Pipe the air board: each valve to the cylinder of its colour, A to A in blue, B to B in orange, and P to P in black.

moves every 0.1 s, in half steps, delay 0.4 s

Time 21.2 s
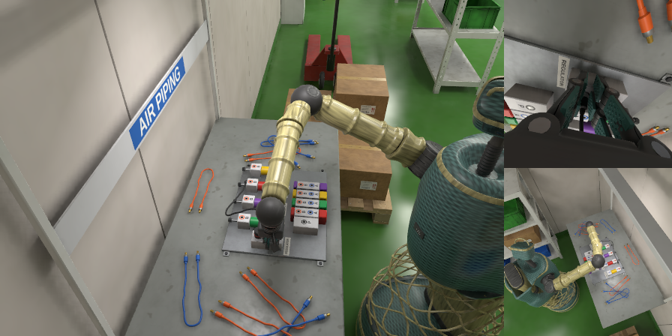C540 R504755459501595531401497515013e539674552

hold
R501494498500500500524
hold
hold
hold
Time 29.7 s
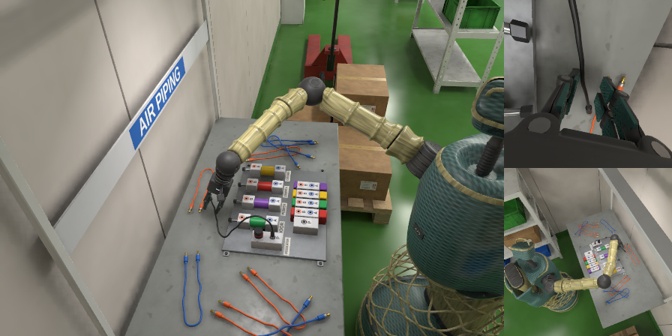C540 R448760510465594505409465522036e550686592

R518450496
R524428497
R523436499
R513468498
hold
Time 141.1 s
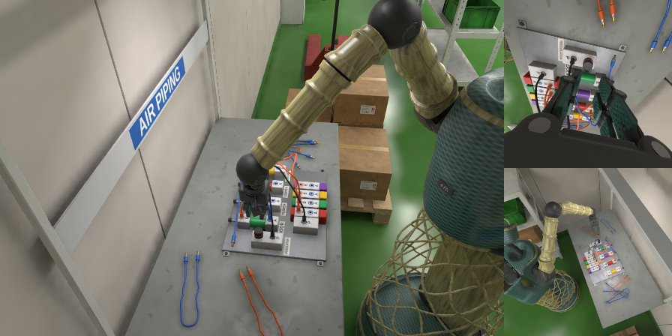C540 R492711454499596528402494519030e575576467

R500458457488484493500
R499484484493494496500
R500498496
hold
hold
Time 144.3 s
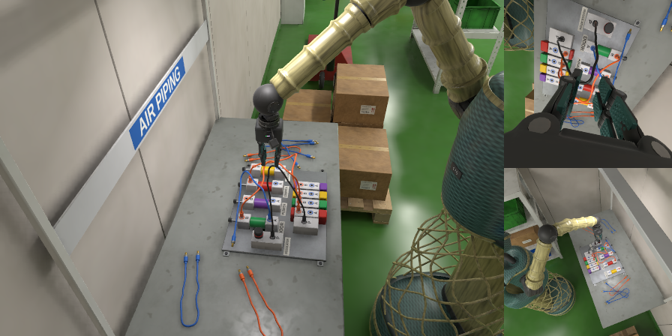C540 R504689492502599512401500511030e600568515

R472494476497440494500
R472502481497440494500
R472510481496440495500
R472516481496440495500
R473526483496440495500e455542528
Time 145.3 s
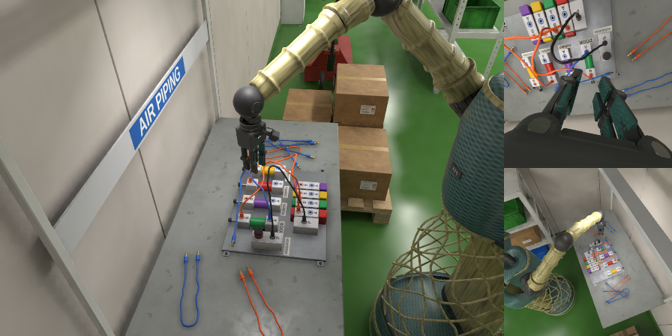C540 R490689482502600508450508414030e582583534

R475568491497440496500e459562512
R474570493499440497500e459566510
R475572491499440497500e461564504
R476572490500440496500e463564501
R478574491500438496500
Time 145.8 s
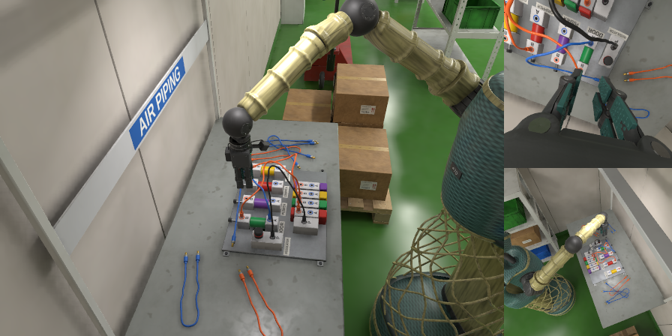C540 R482706480503600508506508400030e570599537

R478574491500438496500
R480572491500440496500
R482570491500440496500
R484570492500440496500
R488568493500442496500e480562499
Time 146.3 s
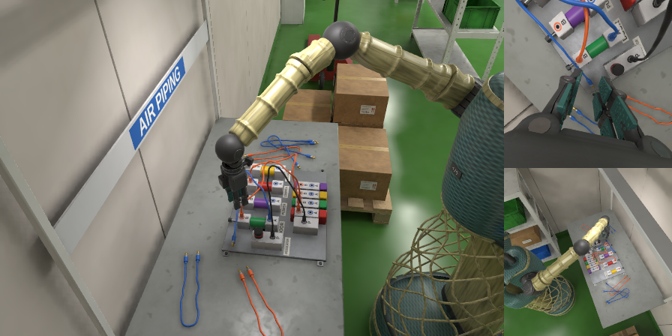C540 R475724478503599510556506418030e562614538

R491562495500448496500e484556501
R494556499500456496500e488548498
R498548499501466498500e489536494
R501542498501478498500e493530496
R501524498500490500500
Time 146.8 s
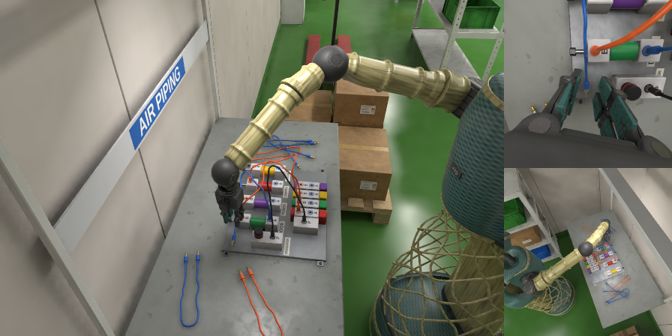C540 R471744476503599512592502461030e555632535

R500510500
R500498500500500500500
hold
hold
R500522500497500501500
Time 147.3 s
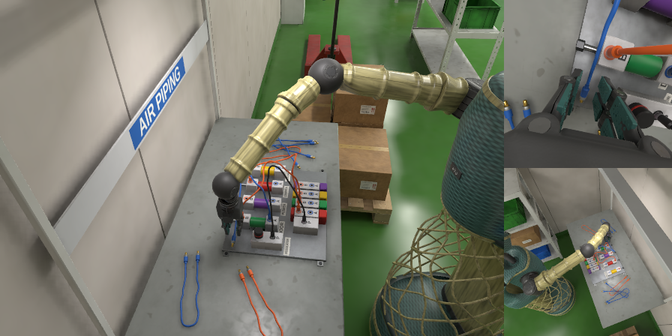C540 R470755476502599513599500483030e552642534

R503540499496500503500
R503538499
R501524498
R501512498
R500504500500500500470
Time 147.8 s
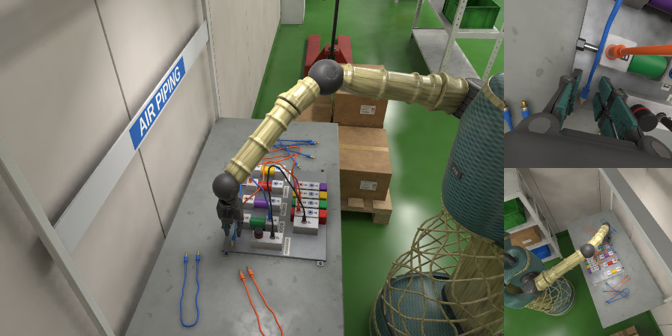C540 R470758476502599512599500483030e552643534

hold
hold
R501500498
hold
hold
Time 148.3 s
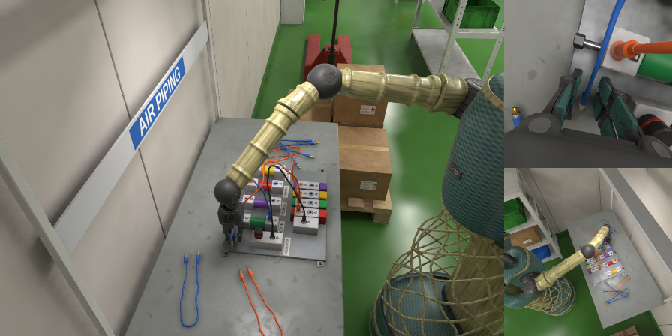C540 R470763476501599511599500483030e551646534

hold
hold
R500494500
R500472500497496501500
R502444501496488503500
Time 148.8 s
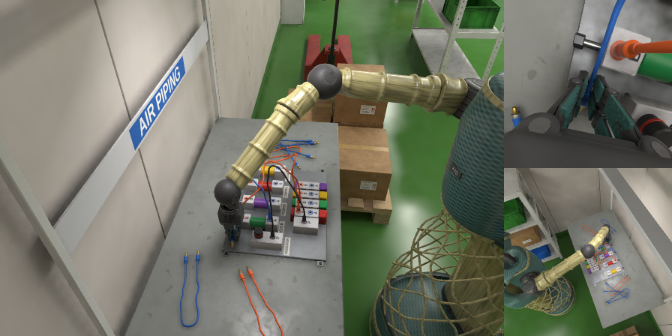C540 R470763475501599511599501483013e551646534

R504414505496478503500e513444536
R507396508496470503500e518436548
R510384515495466504500e523426555
R515380519495464504500e528424558
R517378523498464504500e535426562
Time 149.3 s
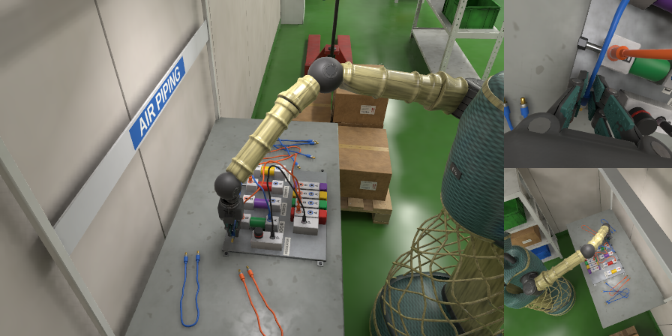C540 R470754476499600510599502490013e552641536

R523382526500464504500e536430560
R530384529499464506500e541428563
R536388535501464507500e548430568
R546392540504464509500e553434571
R558402544506464510500
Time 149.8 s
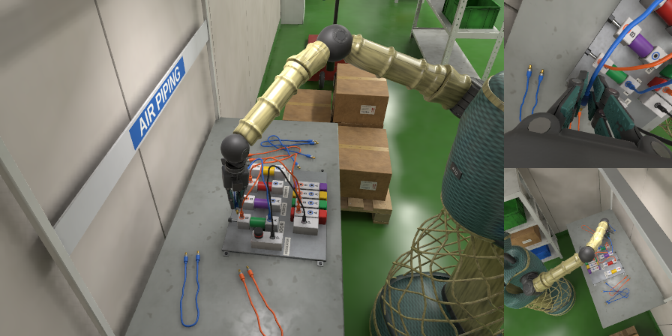C540 R474722481492600505597507523013e560621551

R571416549510462512500
R583432553513462514500e575438576
R596456553517466518500e578442571
R605478549522470523500e580442558
R609502542525474525500e574440532
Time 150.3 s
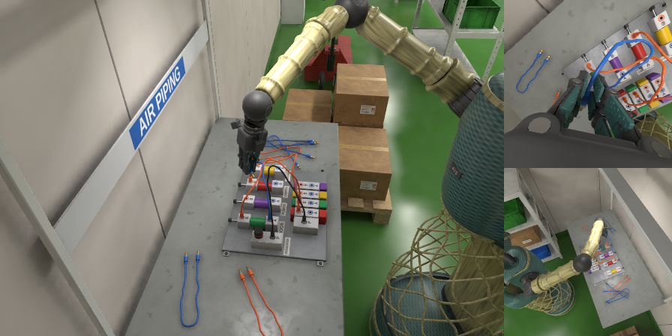C540 R487693491481598504582514555013e574601571

R610522531528478528500e562440503
R605546519532486533500e537442461
R598564507534492534500e507452418
R583576497534496534500e476470383
R572580493531500535500e448492355
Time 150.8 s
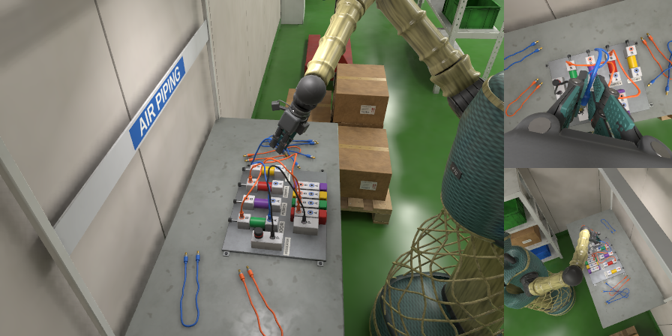C540 R515686504458590513558516580013e596584588

R558582490528504533500e430518338
R547580489527504530500e422542332
R540582489527504530500e420568326
R532588494524506531500e419596324
R522596496524508531500e422622332
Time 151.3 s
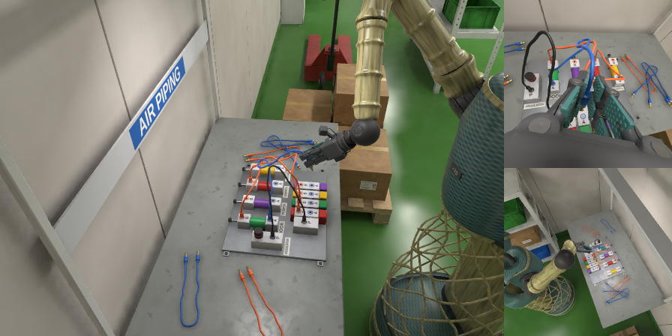C540 R540707505429560536550507587013e591576555

R508598502522506527500e431634361
R495594509516506522500e447628399
R486574513509504514500e464596445
R485550512506502506500e475560478
R491524509e488526496
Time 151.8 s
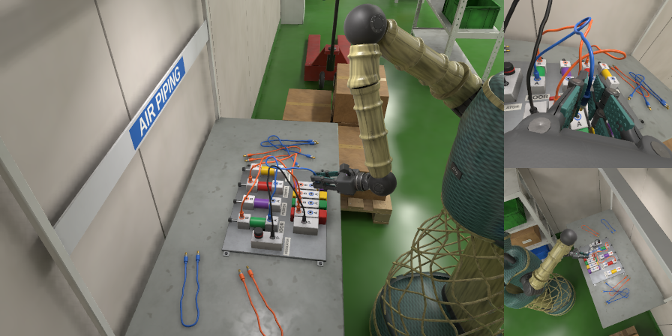C540 R547729503419531549552502585013e573596518

hold
hold
hold
hold
hold
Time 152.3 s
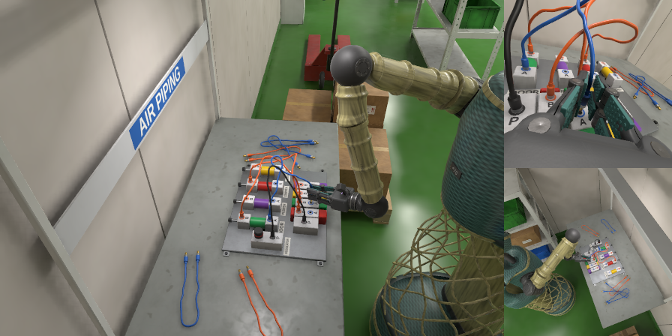C540 R544744505417520553554500584013e564619503

R499500502
R498502504
R499506502
R500510500
R500512500
R500512500
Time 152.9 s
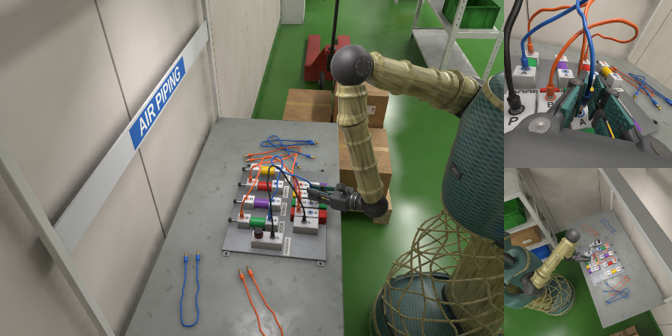C540 R544744506418520553554500584013e564619503

R498516499498500499500
R498518499
R499520502
R499520502498500499500e492518502
R497520501497500496500e493516510
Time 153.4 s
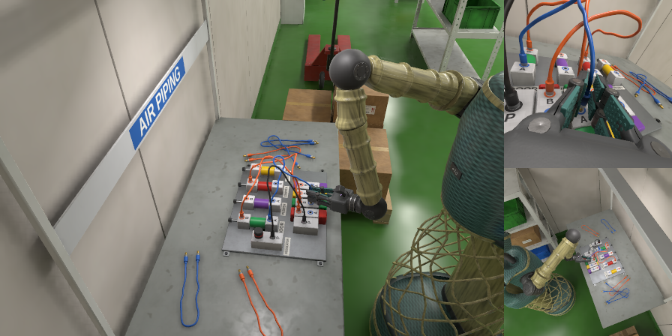C540 R544747506418520553554500584013e563621503

R496520503
R497518501
R497516501
R500510500499500497500
R500504500
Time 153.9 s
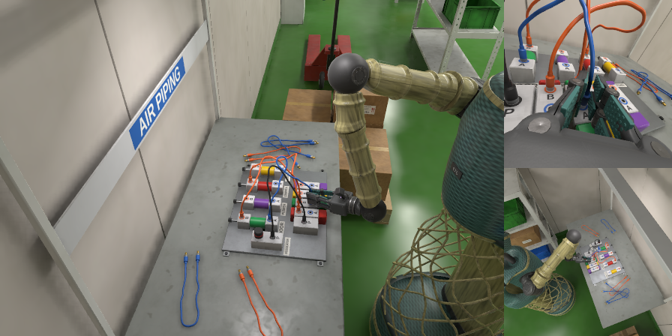C540 R544749506418521553554501584012e562624502

R500498500500500500500
R500496500
hold
hold
R500496500502500501517
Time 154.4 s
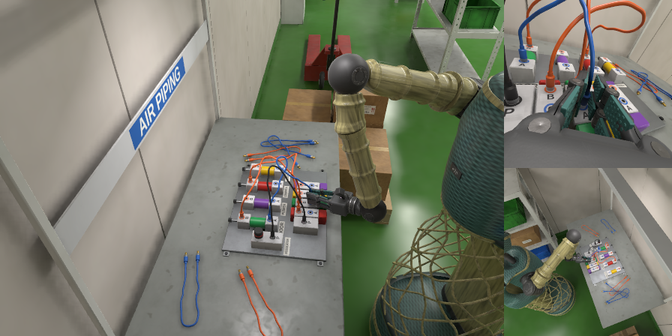C540 R544749506417520553554501584012e562624502

hold
hold
hold
R511494492499500502500
R529482479496502503500e504494493
R536470458493506505500e506488492
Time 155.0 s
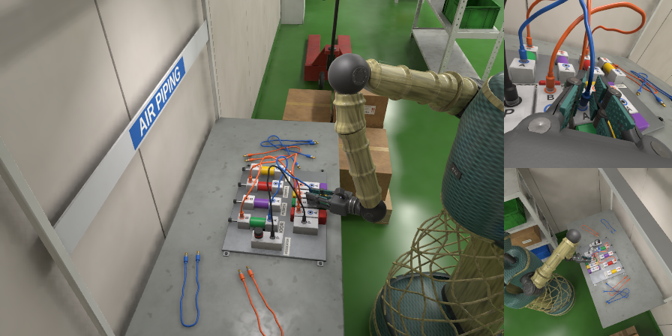C540 R544749506417520553554500584030e562624501

R526462434488512510500e509484487
R499464416483518511500e511486488
R470472403483522511500e507494488
R450482399485524508500e503506486
R437494401486526501500e496520486
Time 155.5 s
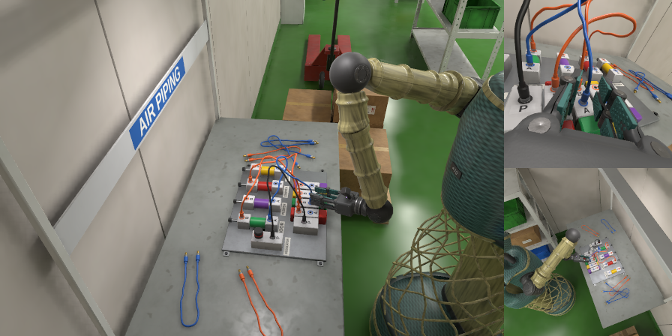C540 R550744499419520555556506582030e564621499

R424504408488526496500e491530486
R415512417491524491500e490538485
R409516424493520487500e491544484
R404516429496516486500e491552479
R402516432496512486500e493554476
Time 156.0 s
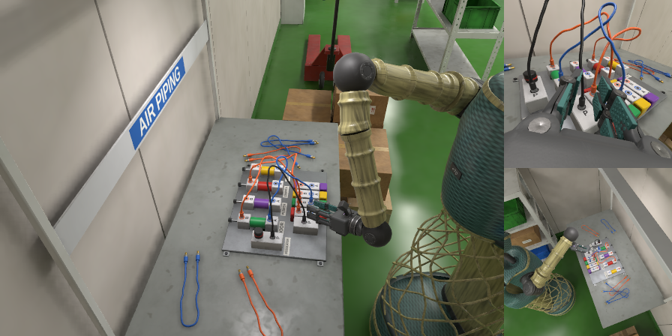C540 R540738475430523568571520567030e564622496

R402518432496510486500e495562466
R401520431499508486500e499572459
R402522432499508486500e503582456
R407530440497506485500e506592451
R417540447498504487500e512604443
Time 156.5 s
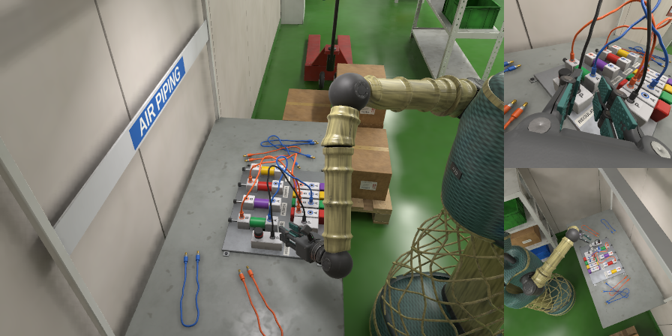C540 R515742454449534579586514550030e562636491

R439546461498502492500
R468548479499500497500
R488536493500498500500
R498518499
hold
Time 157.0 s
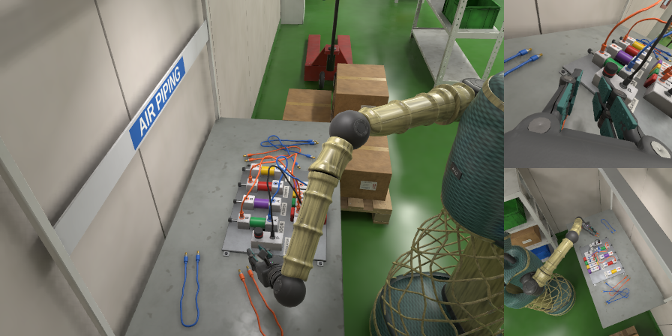C540 R490749437463543582592502540030e563661477

hold
hold
R502516501500500500493
R503532504
R504534502
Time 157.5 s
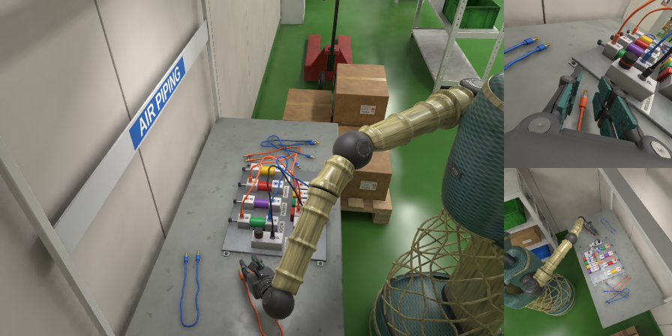C540 R485756434464544582592501540030e565671473

R502526501
R500516500498500499500
R500508500498500499477
hold
R500504500
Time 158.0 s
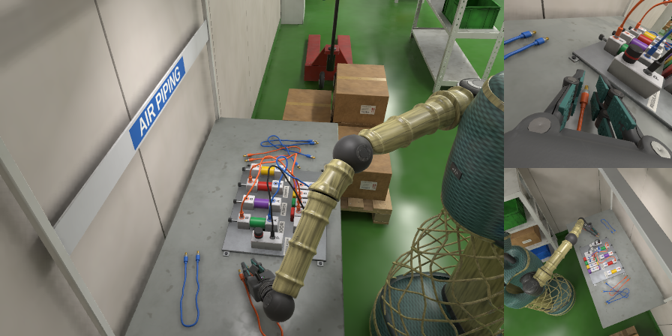C540 R486762435464544582592501540023e566676471

hold
R500500500498500499500
R500478504492496498500e482462529
R497450510486492497500
R488430532476490494500
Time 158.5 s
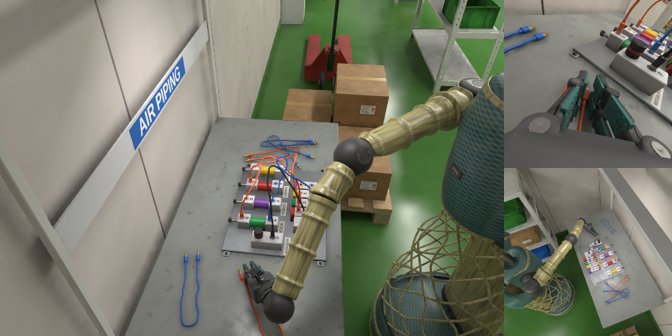C540 R486764435464544582592501540013e566676471

R483426554469486490500e457378620
R476426575465486488500e459384650
R472430591465488486500e469398660
R472432600465488484500e481412669
R472434600466490482500
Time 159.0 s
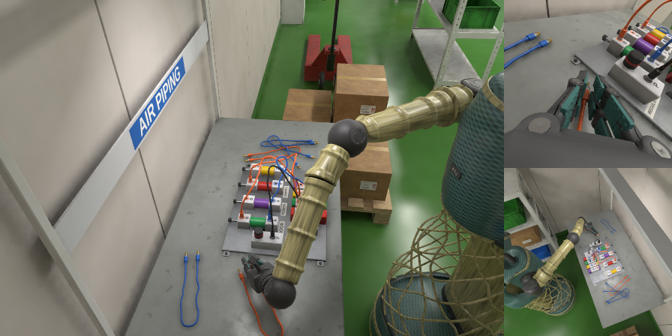C540 R484753440460556573589504546013e559654489

R473436601466490480500e512416644
R475438602462490478500e530398622
R481440601458490473500e537406614
R484446603458492469500e538432613
R489462605457492466500e531462609
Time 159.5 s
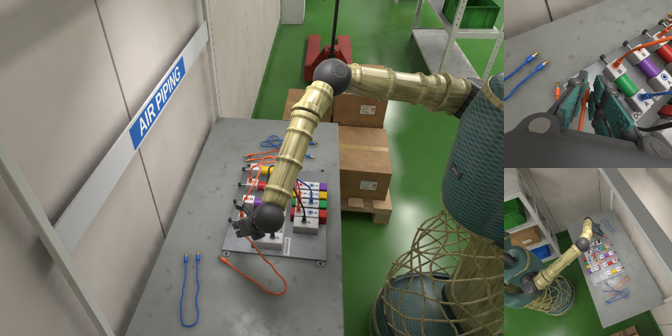C540 R478737462461578549584508554013e554634525

R491478606458494464500e522498616
R497498607458494464500
R504520608459496462500
R507544601462498462500
R511562583465498463500
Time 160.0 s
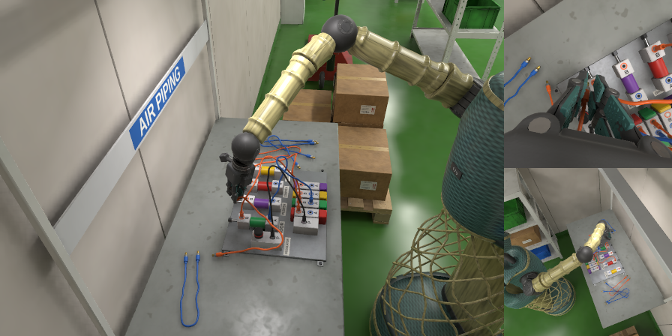C540 R473723490481598512581508558013e564614556

R512576549470498471500
R513580523478498477500
R513572505487500486500
R510556494492500494500
R507530495e495528502
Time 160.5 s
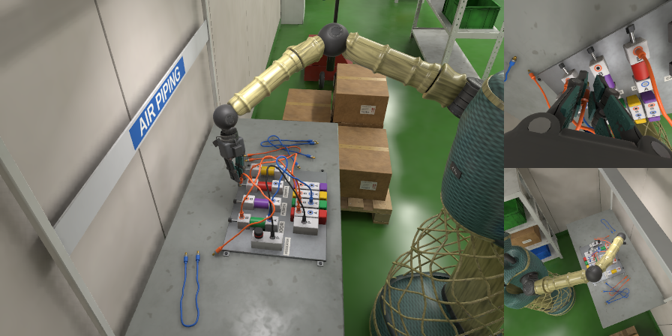C540 R475730518515596475581502559013e565634586

R504508497
hold
hold
hold
hold
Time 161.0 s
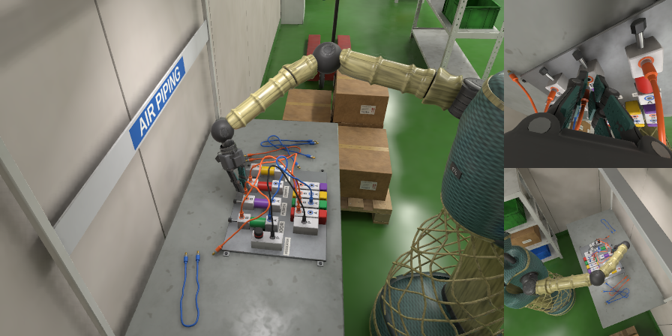C540 R477747520527589463580500559013e562650589

R501498498
hold
hold
R501498498
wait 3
R500504500
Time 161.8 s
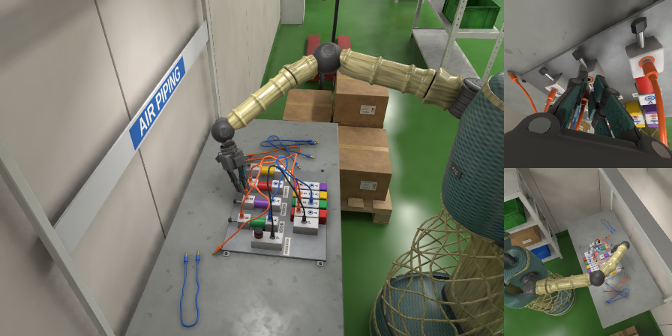C540 R477747520527589464580500559013e562650589

R500508500
R502512501
R501512498
R501514498502500501500
R501518498
